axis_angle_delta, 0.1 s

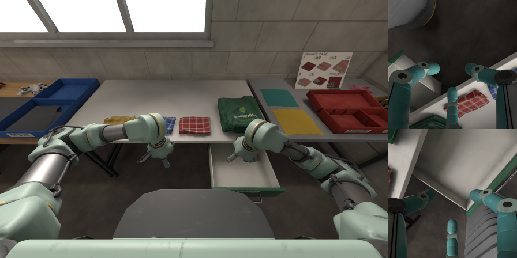R 406 -202 969, 25 0 -97, -97 -1 -25, 63, tips 0 -39 147, 34 20 146, -34 20 146. L 393 130 979, 14 0 -99, 13 99 2, 48, tips 0 32 146, 28 -16 146, -28 -16 147. Base. Head 0 49. Camera 104 0 1499, 66 0 -75, 0 -100 0

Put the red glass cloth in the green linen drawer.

right position: -0.1 0.0 -3.2; rotation: 0.20 0.96 -0.20 0.1; gripper: 6.2; thumb: 0.0 0.1 0.0; index: 0.0 0.0 0.0; middle: 0.0 0.0 0.0
left position: -0.1 0.0 -3.2; gripper: 4.8; thumb: 0.0 0.1 0.0; index: 0.0 0.0 0.0; middle: 0.0 0.0 0.0
base: 0.0 0.0 0.0
